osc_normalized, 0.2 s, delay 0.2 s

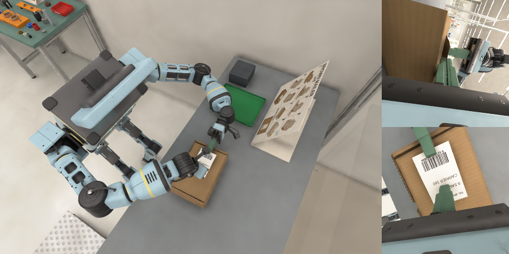R 584 31 916, 2 39 -92, 100 -7 0, 0. L 577 115 911, 10 -99 -8, 1 -8 100, 0. Base. Camera 814 -254 1864, -34 39 -86, 82 56 -7

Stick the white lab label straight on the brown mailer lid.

[0.003, 0.000, -0.005, 0.000, 0.000, 0.000, 0.99, 0.000, 0.000, 0.000, 0.000, 0.000, 0.000, 0.99, 0.000, 0.000, 0.000]
